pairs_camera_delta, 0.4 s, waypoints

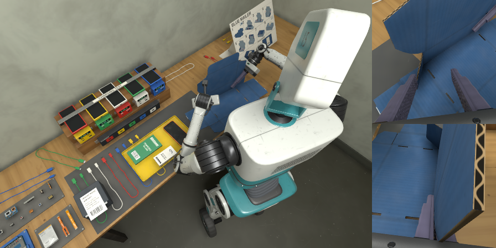R 282 -236 1330, -61 71 36, -52 -70 50, 3. L 123 -120 1195, 19 -8 98, 97 -12 -20, 66. Base. Camera 1049, -1 -52 -85

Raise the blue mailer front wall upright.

R: position x=+1 y=-2 z=-2 rotation rx=+0.7 ry=-1.4 rz=+0.9 grip=-3 | L: position x=+98 y=+21 z=-24 rotation rx=-15.8 ry=-4.8 rz=+34.4 grip=+9 | base forward=+0 left=+0 turn_left=+0.0
